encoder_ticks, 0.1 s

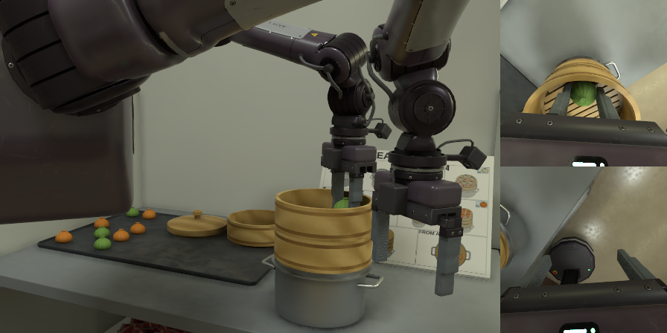R joints 114 39 -117 106 -74 14 154, 473 -178 182, 0 0 -100, 0 -100 0, 110. L joints 115 15 -122 81 -68 27 -23, 550 86 196, 0 -1 -100, 4 -100 1, 41. Torso joints 765. Base. Camera 61 -628 400, 37 92 -15, 93 -38 1
3342,2492,721,3251,1203,2212,3805,110,3353,2218,659,2975,1275,2356,1788,41,765,0,0,2048

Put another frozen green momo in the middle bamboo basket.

3342,2492,721,3252,1203,2212,3806,110,3341,2217,656,2972,1283,2347,1789,31,765,0,0,2048
